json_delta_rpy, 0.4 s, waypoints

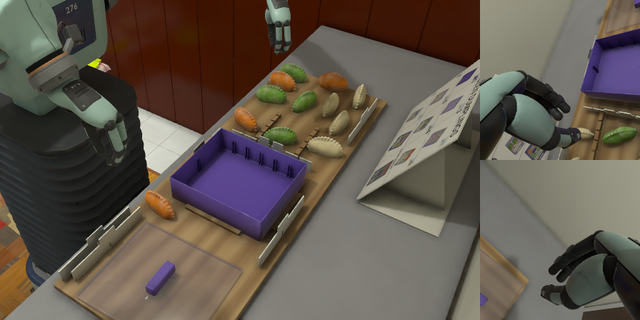R 501 -269 379, 0 0 -100, 100 0 0, 14, tips 13 26 104, 18 53 106, 3 53 105. L 480 273 281, 0 0 -100, -79 61 0, 21, tips 13 -22 105, 18 -56 106, 4 -56 105. Base. Camera 928 -603 842, -38 62 -68, 85 53 1

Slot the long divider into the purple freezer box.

{"right": {"position": {"x": 0.3, "y": -0.2, "z": -0.1}, "rotation": {"roll": 0.0, "pitch": -0.1, "yaw": 0.0}, "grip": 0.17, "thumb": {"thumb_x": 0.1, "thumb_y": -0.2, "thumb_z": 0.2}, "index": {"index_x": 0.0, "index_y": -0.1, "index_z": 0.0}, "middle": {"middle_x": 0.0, "middle_y": -0.5, "middle_z": 0.1}}, "left": {"position": {"x": 5.9, "y": -22.9, "z": -60.7}, "rotation": {"roll": 0.0, "pitch": 0.2, "yaw": -18.0}, "grip": 0.02, "thumb": {"thumb_x": 0.5, "thumb_y": -9.1, "thumb_z": -2.5}, "index": {"index_x": 0.0, "index_y": 9.0, "index_z": -2.0}, "middle": {"middle_x": 0.0, "middle_y": 4.4, "middle_z": -1.5}}, "base": {"forward": 0.1, "left": -0.1, "turn_left": 0.0}}
